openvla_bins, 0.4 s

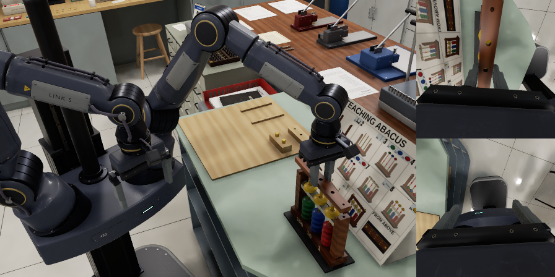R -141 117 863, 8 82 57, -77 41 -48, 110. L 287 104 964, 8 82 57, -94 25 -22, 27. Base. Camera 1613, -9 -82 -57

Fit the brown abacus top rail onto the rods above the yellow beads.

128 128 128 128 128 128 255 133 141 136 128 128 128 0 128 128 128
